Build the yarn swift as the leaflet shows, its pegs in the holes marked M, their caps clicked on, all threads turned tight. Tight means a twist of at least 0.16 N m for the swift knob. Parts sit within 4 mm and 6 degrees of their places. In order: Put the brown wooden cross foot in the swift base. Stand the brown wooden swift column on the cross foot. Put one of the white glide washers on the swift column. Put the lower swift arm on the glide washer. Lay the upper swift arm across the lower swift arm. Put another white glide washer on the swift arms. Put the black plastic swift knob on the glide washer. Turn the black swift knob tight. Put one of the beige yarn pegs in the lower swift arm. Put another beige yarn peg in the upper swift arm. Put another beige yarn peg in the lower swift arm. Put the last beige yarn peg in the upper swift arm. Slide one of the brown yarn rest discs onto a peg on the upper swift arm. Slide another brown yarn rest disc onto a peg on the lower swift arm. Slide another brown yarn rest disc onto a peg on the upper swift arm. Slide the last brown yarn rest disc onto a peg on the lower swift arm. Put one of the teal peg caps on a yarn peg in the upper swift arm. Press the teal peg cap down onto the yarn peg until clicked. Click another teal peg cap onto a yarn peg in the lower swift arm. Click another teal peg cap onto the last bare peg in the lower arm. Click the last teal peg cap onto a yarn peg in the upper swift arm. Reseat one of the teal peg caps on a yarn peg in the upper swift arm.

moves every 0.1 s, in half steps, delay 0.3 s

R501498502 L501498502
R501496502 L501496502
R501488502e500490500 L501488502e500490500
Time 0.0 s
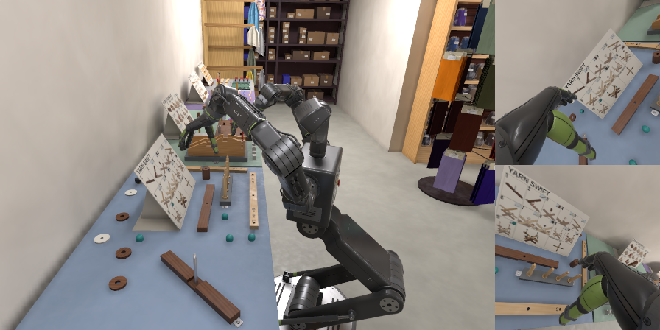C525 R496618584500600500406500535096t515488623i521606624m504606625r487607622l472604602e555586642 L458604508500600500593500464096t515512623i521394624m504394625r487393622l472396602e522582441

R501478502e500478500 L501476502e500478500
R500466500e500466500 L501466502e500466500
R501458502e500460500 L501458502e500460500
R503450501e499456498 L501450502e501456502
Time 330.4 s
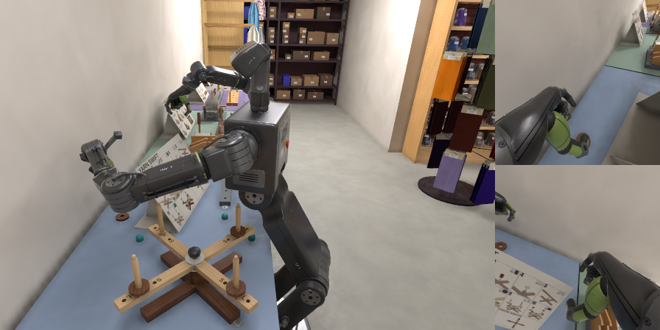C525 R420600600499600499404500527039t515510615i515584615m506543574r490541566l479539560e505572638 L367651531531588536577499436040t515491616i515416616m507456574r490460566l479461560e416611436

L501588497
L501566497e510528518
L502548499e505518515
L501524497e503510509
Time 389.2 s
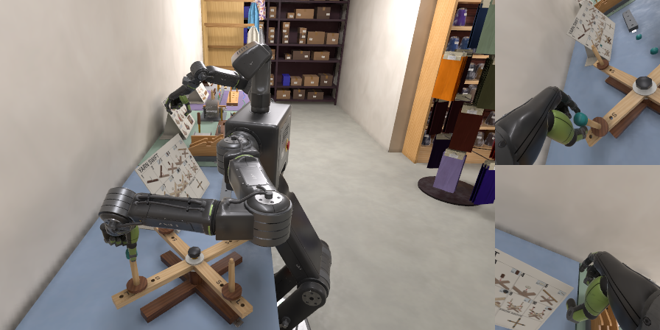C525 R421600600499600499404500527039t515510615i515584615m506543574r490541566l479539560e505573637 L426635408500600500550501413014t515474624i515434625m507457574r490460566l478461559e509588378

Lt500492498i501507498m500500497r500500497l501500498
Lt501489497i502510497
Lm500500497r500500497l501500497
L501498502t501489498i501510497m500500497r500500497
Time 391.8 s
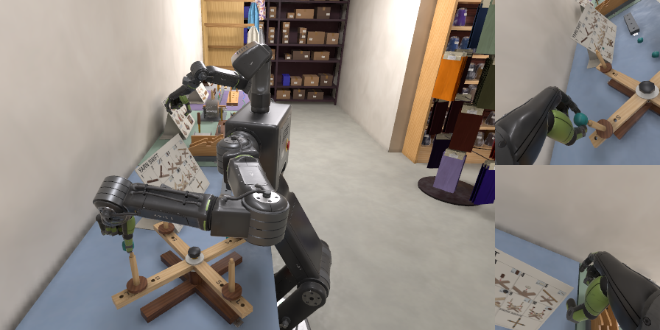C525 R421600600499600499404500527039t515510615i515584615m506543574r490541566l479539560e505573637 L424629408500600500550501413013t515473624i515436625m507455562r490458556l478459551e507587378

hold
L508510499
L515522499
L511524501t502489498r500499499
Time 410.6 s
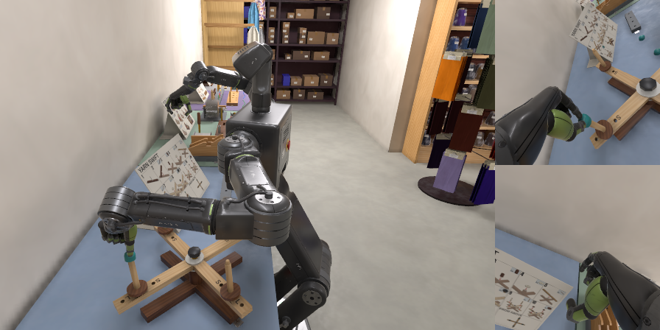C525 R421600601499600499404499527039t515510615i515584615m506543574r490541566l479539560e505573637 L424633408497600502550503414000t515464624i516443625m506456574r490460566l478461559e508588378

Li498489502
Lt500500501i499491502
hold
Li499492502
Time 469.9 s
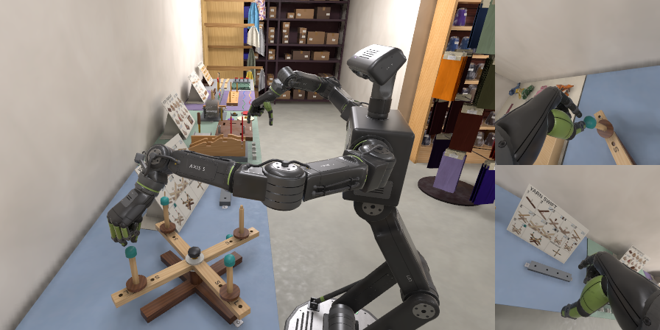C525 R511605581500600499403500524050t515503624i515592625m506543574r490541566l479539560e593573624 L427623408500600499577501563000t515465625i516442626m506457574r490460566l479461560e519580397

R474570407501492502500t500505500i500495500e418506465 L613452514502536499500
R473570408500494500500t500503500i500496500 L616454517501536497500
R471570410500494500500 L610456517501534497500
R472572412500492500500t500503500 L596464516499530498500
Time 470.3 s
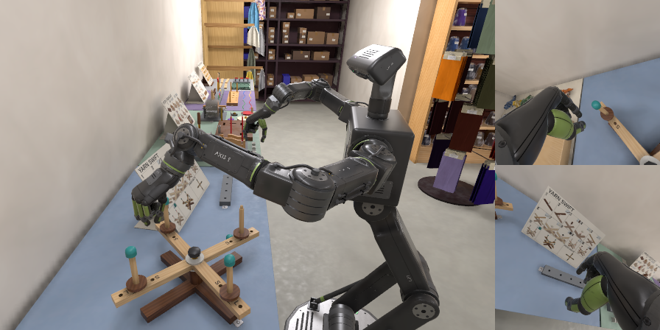C525 R505620562500600500402500519032t515514624i515578625m506543574r490541566l479539560e577574618 L447611411499600500589501545000t515465625i516442626m506457574r490460566l479461560e534579382

R474570412498492501500t501505499i501493499m500500499l500500499 L579470515499526498500
R474570412499492503500t500501500i500499500m500500499l500501500 L561476513501520497500
R474570412501492502500i500501500m500501500 L541484507501512497500
R473570410500494500500m500500501 L520490504
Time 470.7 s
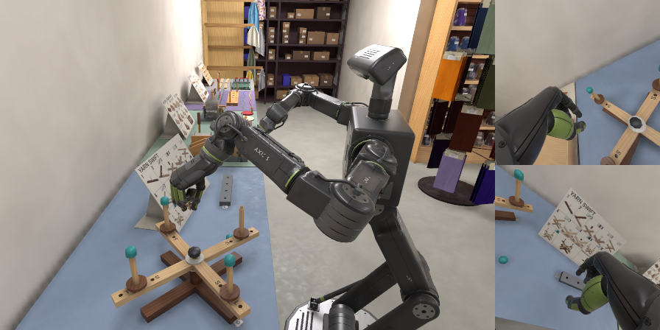C525 R499636542500600500401500513027t515517624i515575625m506543574r490541566l479539560e559579607 L467603414499600500597502524000t515465625i516442626m506457574r490460566l479461560e546581373

R473570410500494500500 L507496502499502498500
R472570412499492503500l500499500
R474570412499492503500
R475568414500492500500
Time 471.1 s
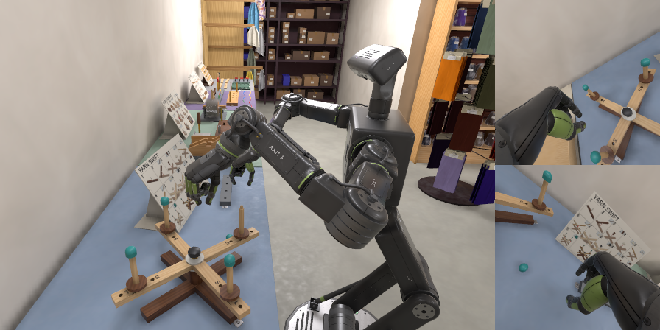C525 R492651522501600500400501508028t515517624i515576625m506544575r490541566l478540560e545588591 L472601415499600500598501519000t515465625i516442626m506457574r490460566l479461560e549582371

R476564417500492500500 L503496503
R477556427499494503500
R484548446499496503500
R493542473
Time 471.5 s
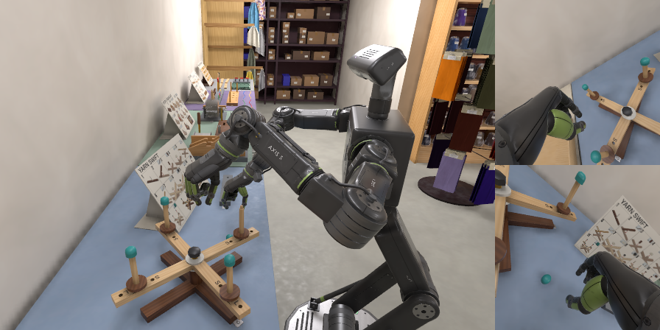C525 R486667503501600500400501502028t515517624i515576625m506544575r490541566l478539560e537598573 L472601415500600500598500519000t515465625i516442626m506457574r490460566l479461560e549582371

R497530492
R500514500
hold
hold
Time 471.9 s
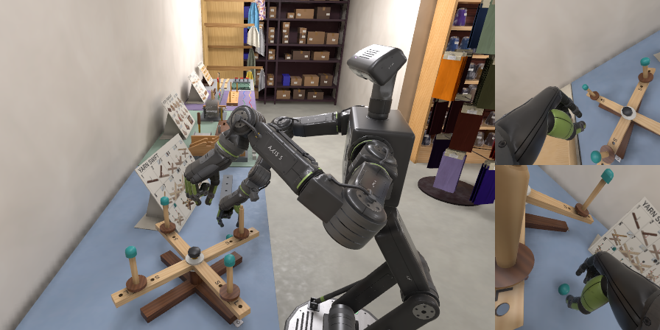C525 R484676495500600500400500500028t515517624i515576625m506544575r490541566l478539560e536605564 L472601415500600500598500519000t515465625i516442626m506457574r490460566l479461560e549582372

hold
hold
hold
R502496506
R503496508
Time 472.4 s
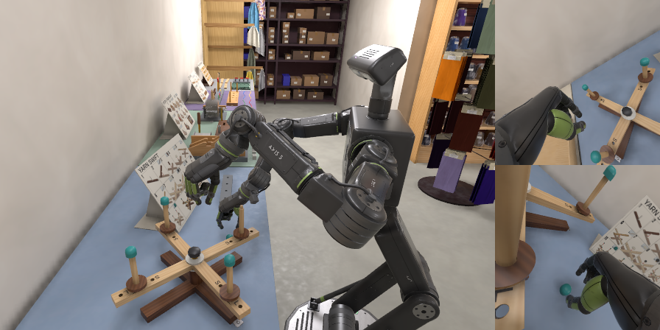C525 R484677495500600500400500500028t515517624i515576625m506544575r490541566l478539560e536605564 L472601415500600500598500519000t515465625i516442626m506457574r490460566l479461560e549582372

hold
hold
R501500504
R500516506
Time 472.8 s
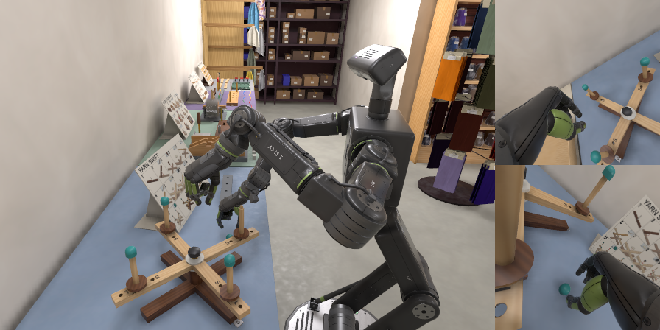C525 R484677495500600500400500500028t515517624i515576625m506544575r490541566l478539560e536605564 L472601415500600500598500519000t515465625i516442626m506457574r490460566l479461560e549582372

R501536510
R501546508
R500546506
R503538503
R503526501
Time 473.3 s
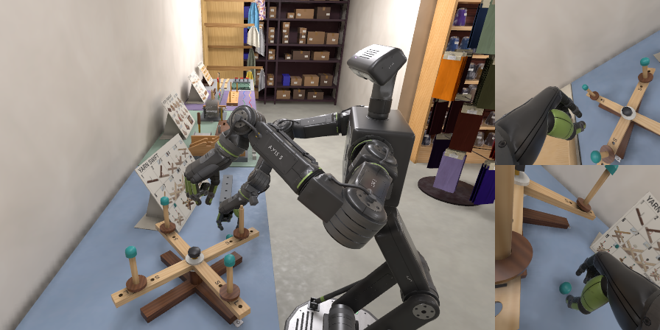C525 R484682497500600500400500500028t515517624i515576625m506544575r490541566l478539560e537609564 L472601415500600500598500519000t515465625i516442626m506457574r490460566l479461560e549582372

R503510501
hold
R503498501
R503498501
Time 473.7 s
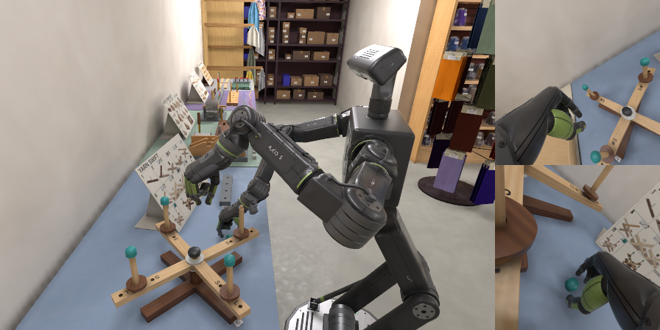C525 R483690497500600500400500500028t515517624i515576625m506544575r490541566l478539560e537612563 L472601415500600500598500519000t515465625i516442626m506457574r490460566l479461560e549582372

Rt500505500i500496500
hold
Rt500505500i500496500
Rt500504500i500496500
Rt500504500i500496500
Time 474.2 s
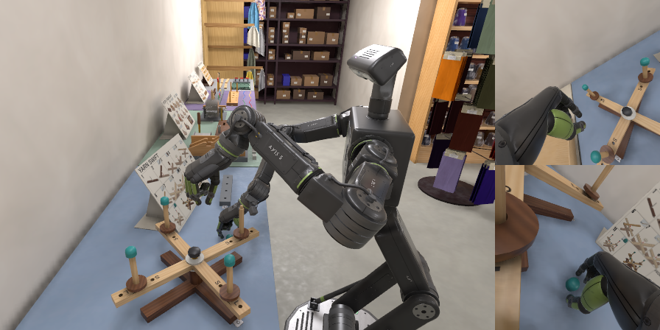C525 R483690497500600500400500500023t515520624i515573625m506543575r490541566l478539560e538612563 L472601415500600500598500519000t515465625i516442626m506457574r490460566l479461560e549582372

Rt500504500i500496500
Rt500504500i500496500
Rt500504500i500496500
Rt500504500i500496500
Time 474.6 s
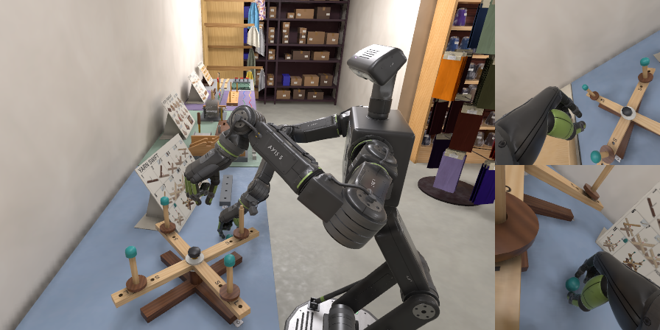C525 R483690497500600500400500500016t515525624i515569625m506543575r490541566l478539560e538612563 L472601415500600500598500519000t515465625i516442626m506457574r490460566l479461560e549582372

Rt500501500i500499500
Rt500505499i500496499m500500499l501501499
Rt501509498i501491498m500500497r500500497l501501498
Rt501511497i501489497l501500497
Rm500500497l501500497
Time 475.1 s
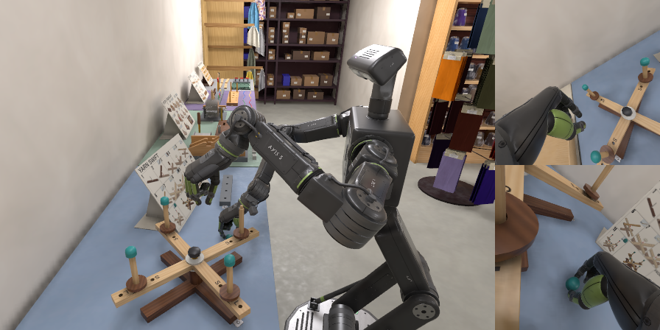C525 R483690497500600500400500500013t515527625i515567626m506543574r490541566l478539560e538612563 L472601415500600500598500519000t515465625i516442626m506457574r490460566l479461560e549582372

Rt501512497i502489497m500500497r500500497
Rm500500497l500500498
Rt500510498i501490498m500500497r500500497l500500498
R503494501t500505499i500495499m500500497r499500497l500500498 L506498498
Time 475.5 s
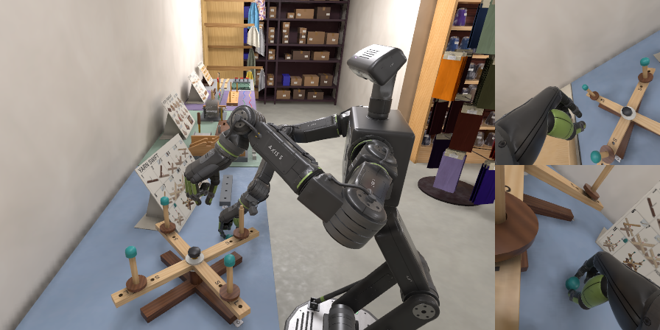C525 R483690497500600500400500500011t515529624i515566625m506544571r491541562l479539556e538612563 L472601415500600500598500519000t515465625i516442626m506457574r490460566l479461560e549582372

R503472501m500500497l500501498 L514498478500492500500
R503442503m500501498r499501499 L524496452500484500500
R503414503l500501500 L535496424500476500500
R503396501 L544496407500470500500
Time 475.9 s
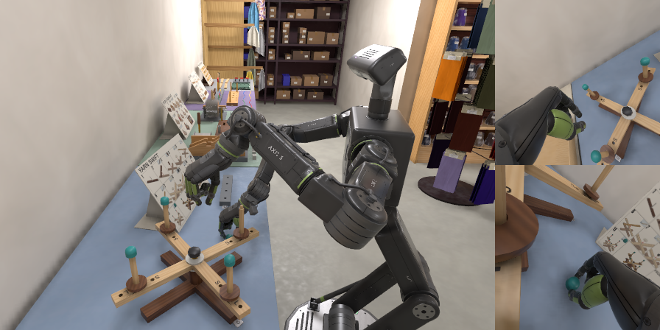C525 R484688497500600500400500500012t515528624i515566626m506544567r490540559l479540554e537611564 L473601413500600500598500521000t515465625i516442626m506457574r490460566l479461560e550582371

R503384501m500500501 L547496397500468500500
R504382499t501507498i501493498 L546498400500468500500
R504384492502494499500t501508498i501491498m500500499r500501499l500500499 L541498410500470500500e545526489
R509388482501486497500t501509498i501490498m500500498r500501498l500501498 L535498424500474500500e533524493
